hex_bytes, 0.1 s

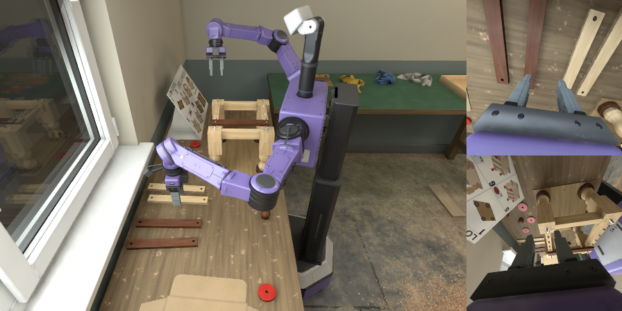R -83 555 1428, 1 90 -43, 100 0 3, 40. L -206 786 806, 1 100 1, 2 -1 100, 52. Base. Camera 897, 0 60 80, 100 0 0

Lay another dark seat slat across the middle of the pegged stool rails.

80080080080080080092D83D79A86A800800800726800800800
